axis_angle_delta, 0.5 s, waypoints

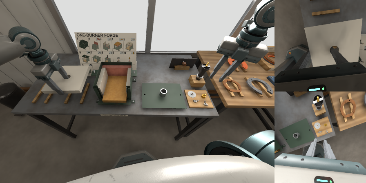R 404 -446 987, 0 0 -100, -67 -74 0, 29. L 577 309 891, 0 0 -100, 98 -18 0, 84. Base. Camera 127 -14 1347, 59 -11 -80, -19 -98 0

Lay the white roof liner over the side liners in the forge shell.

right rotation: 0.30 -0.95 0.03 0.1
left position: -0.1 -6.7 14.5; rotation: 0.01 0.02 -1.00 0.7; gripper: 7.4
base: 0.0 0.0 0.0
